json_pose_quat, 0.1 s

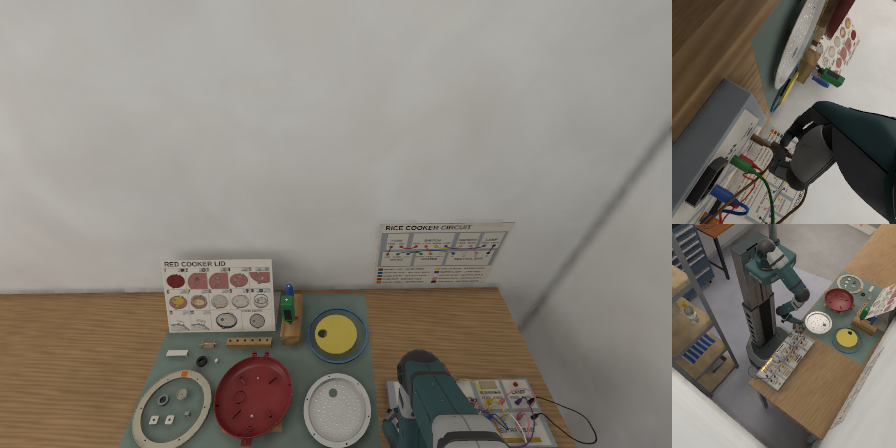R 375 3 80, 81 -51 -29, 53 85 0, 1, tips 19 34 108, 19 55 109, 7 46 62. Base. Camera 24 182 1150, 74 8 -66, 10 -99 0
{"arm": {"position": [0.375, 0.003, 0.080], "rotation": [0.573, 0.220, 0.772, -0.166], "gripper": 0.001, "thumb": [0.019, 0.034, 0.108], "index": [0.019, 0.055, 0.109], "middle": [0.007, 0.046, 0.062]}, "base": [0.000, 0.000, 0.000]}

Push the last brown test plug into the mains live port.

{"arm": {"position": [0.377, 0.003, 0.066], "rotation": [0.569, 0.221, 0.775, -0.164], "gripper": 0.000, "thumb": [0.021, 0.056, 0.092], "index": [0.023, 0.036, 0.096]}}
